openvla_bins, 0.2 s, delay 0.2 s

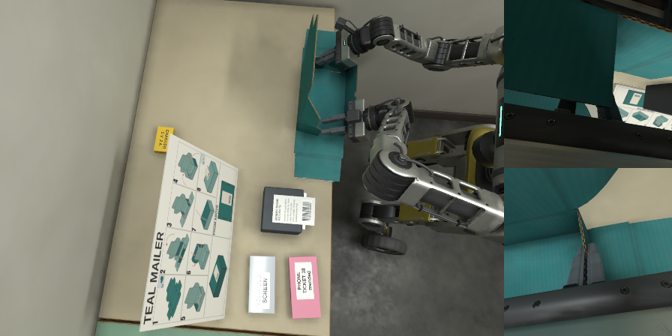R 218 -342 1098, -65 15 74, 8 -96 27, 2. L 222 -124 1031, -82 9 56, -7 96 -26, 25. Base. Camera 1011, 1 -27 -96

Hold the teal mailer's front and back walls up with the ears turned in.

128 128 128 128 128 127 1 128 128 128 128 128 128 0 128 128 128
